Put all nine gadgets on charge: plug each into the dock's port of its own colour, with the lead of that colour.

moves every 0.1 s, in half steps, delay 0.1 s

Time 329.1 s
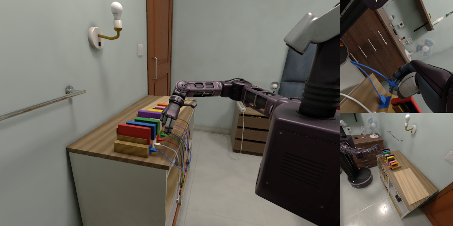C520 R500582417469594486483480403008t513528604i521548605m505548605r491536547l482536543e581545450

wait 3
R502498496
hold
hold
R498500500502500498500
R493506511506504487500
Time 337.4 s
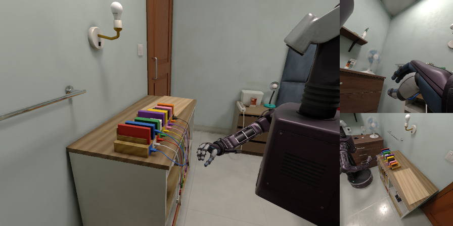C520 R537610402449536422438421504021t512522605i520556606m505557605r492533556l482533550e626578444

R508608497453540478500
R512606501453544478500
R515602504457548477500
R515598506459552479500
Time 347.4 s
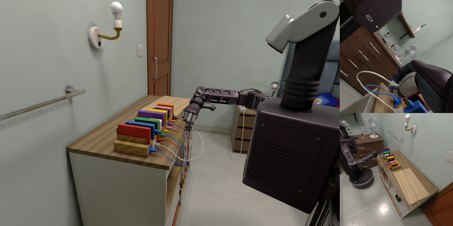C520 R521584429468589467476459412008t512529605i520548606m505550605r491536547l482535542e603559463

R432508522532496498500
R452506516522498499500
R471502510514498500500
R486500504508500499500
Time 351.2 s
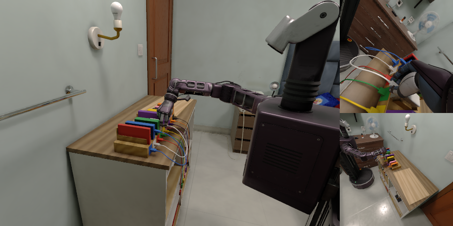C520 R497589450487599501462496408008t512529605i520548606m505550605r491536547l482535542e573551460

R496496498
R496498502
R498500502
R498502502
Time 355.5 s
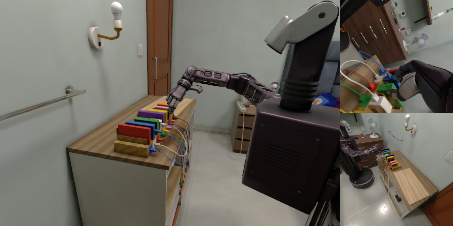C520 R506570445456590500475488404022t512522604i520556605m506556605r491534555l482533549e594542463

R588502441492462519500
R586502443493462523500
R584506443491462527500
R580514446491460529500
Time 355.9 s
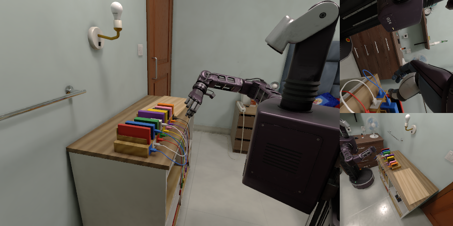C520 R525570433445582482504481402022t512522604i520556605m506556605r491534555l482533550e610548462

R569530453494462535500
R552546463497464539500
R533568474499466542500
R518586482500468546500e515522494
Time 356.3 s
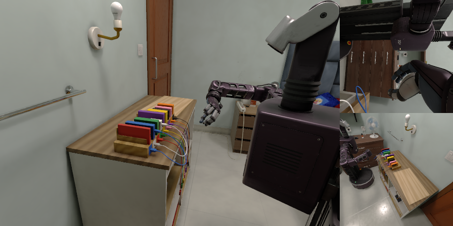C520 R539575423434565463535483408022t512522604i520556605m506556605r491534555l482533550e623553459

R508598487502474550500
R503604490508480553500
R503608490513486555500
R501606492517492554500
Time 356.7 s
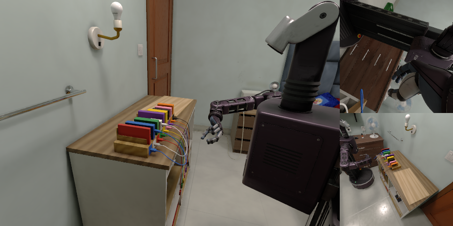C520 R541598419422535449556506418022t512522604i520556605m506556605r491534555l482533550e625562457

R501606490525502555500
R501606490533510554500
R501602494542518549500
R500598498552526544500
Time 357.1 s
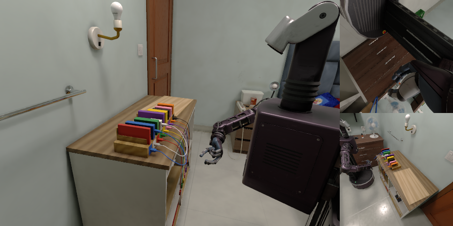C520 R541617417412512454547537420022t512522604i520556605m506556605r491534555l482533550e626568456

R502590502559530535500
R503582506564532529500
R501572510569530522500
R499564510570528516500
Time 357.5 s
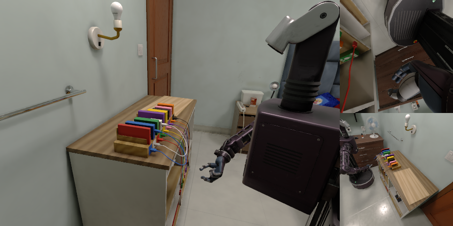C520 R541637419403501476516577438022t512522604i520556605m506556605r491534555l482533550e631575451

R497558510570528512500
R497554510571526507500
R497550512575524503500
R497546510575520501500e489568459
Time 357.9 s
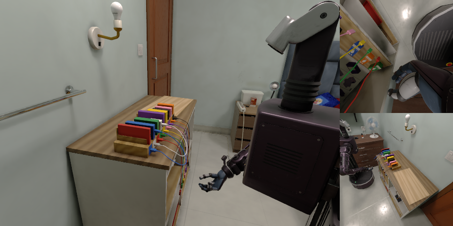C520 R542651421400499495500599484022t512522604i520556605m506556605r491534555l482533550e633586444

R497544510574518497500
R495544511574516495500
R493542509573514491500
R493536507569512490500
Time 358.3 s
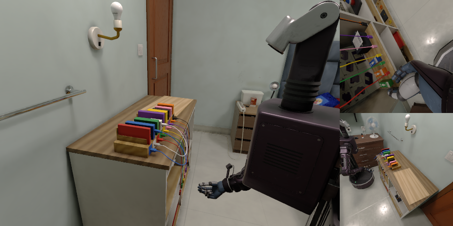C520 R542661424400500507503592539022t512522604i520556605m506556605r491534555l482533550e630601435

R493522505545506492500
hold
hold
hold
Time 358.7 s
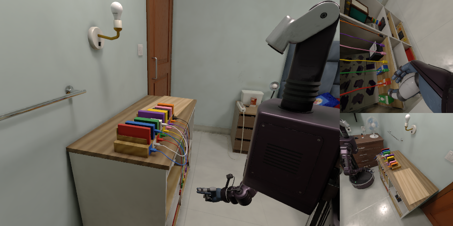C520 R541666425401502512509574567022t512522604i520556605m506556605r491534555l482533550e626609428

hold
hold
R498500500
R496500502
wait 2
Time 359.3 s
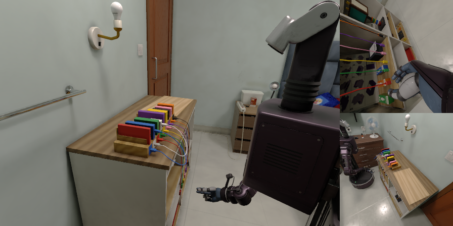C520 R541666426401501513509574566022t512522604i520556605m506556605r491534555l482533550e626609428

hold
R502516502531504492500
R505534505562506482500
R499544506574504477500
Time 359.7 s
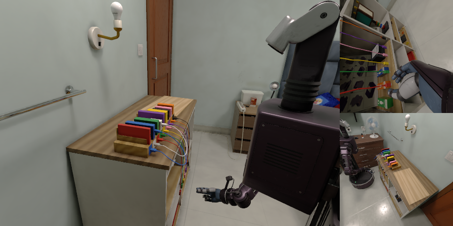C520 R541668426401503515513563577022t512522604i520556605m506556605r491534555l482533550e625611427

R489546507572502475500e461550430
R479552511565502474500e458550417
R477558511555502473500e442544424
R479546507534502482500
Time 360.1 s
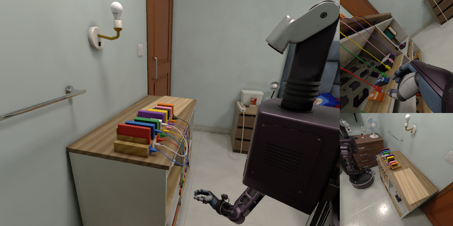C520 R538679429403512520521514597022t512522604i520556605m506556605r491534555l482533550e616621412

R484530504
R492516503502500496500
R496504502500500498500
hold
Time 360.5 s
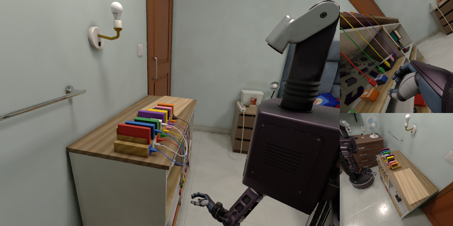C520 R535685430404516521522502598022t512522604i520556605m506556605r491534555l482533550e607626406

hold
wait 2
R502500498
hold
hold
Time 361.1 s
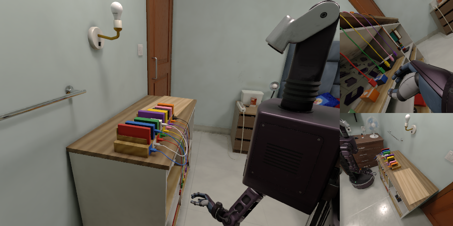C520 R535685430404516522522503597022t512522604i520556605m506556605r491534555l482533550e607625406

hold
R478486505502504502500t500497500i500503500m500503500
R459470507504508503500
R449464508504508503500t500498500e486506488
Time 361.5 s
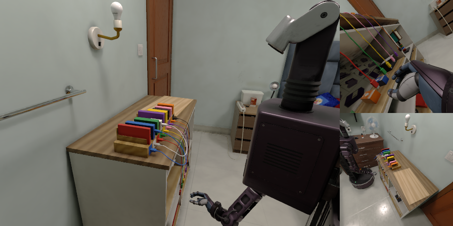C520 R532683430404514524524502597024t512521604i520557605m506558605r491534555l482533550e607626406

R451466508504506503500
R461480507504504502500
R467496508
R477502507
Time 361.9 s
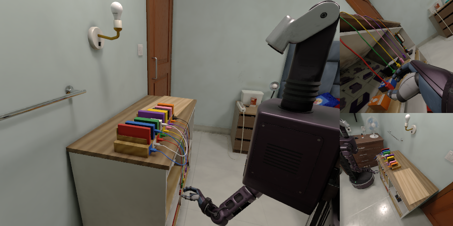C520 R523677432405512528528499596027t512519604i520559605m506559605r491534555l482533550e603627404

R484500504
R492500501
R496500500
hold
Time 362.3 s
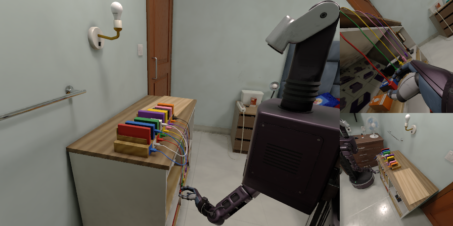C520 R520678433405512528528499596027t512519604i520559605m506559605r491534555l482533550e599627404

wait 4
R498500500t500506500i500494500m500495500
R496500500
R496500500i500494500m500495500
Rt500504500i500494500m500495500
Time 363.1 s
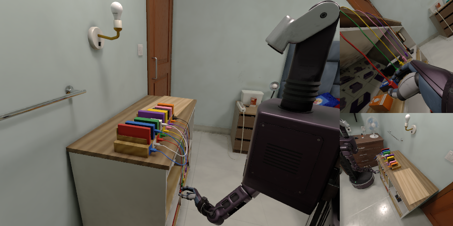C520 R520678433405512528528499596018t512524605i520554606m506555605r491534555l482533550e599627404

Rt500504500i500494500m500495500
Rt500504500i500494500m500495500
Ri500493500m500495500
Rt500502499i500498499m500499499
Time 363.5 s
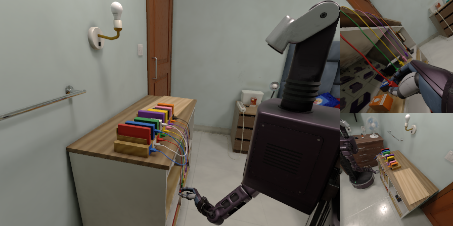C520 R520678434405512528528499596011t512526605i520549606m506550606r491534555l482533550e599627404

Rt501508498i499496498m499498499r500500499l500500499
Rt502514495i499495497m499496497r500500497l501500498
Rt502516495i498493497m499494497
Rl501500498
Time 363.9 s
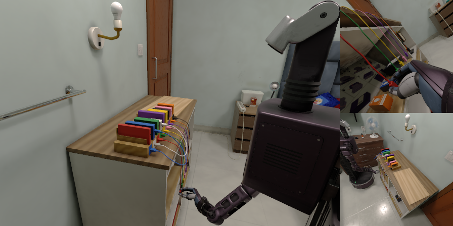C520 R520678434405512528528499596009t512528604i520548606m505550605r491534554l482533549e599627404

Rt502516495i498491497m500493497r500500498l501500498
R506494497t502518494i498490497m500492497r500500498
R517488494495500505500i498490496r500500498l500500498
R533478490478500515500r500500498l500500498
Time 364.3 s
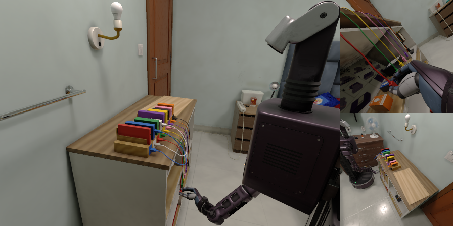C520 R521677433405512528528500596008t512528604i520548606m505550605r492534551l483533547e599627404

R543472487459500527500r500500498
R541468487446498533500
R533468486438498536500t503518493r500501498l500501498
R527470487432496534500
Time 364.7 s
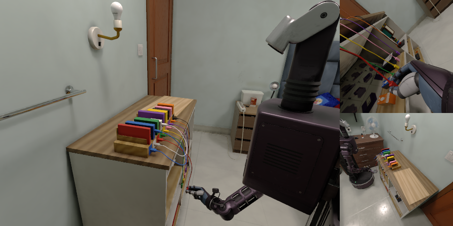C520 R529670431403502525524537590008t512528604i519548605m505549605r492534550l482533545e614624407

R523472487431494533500
R521472487431490529500
R519470488431488527500r500501499l500501499
R515468488430486523500
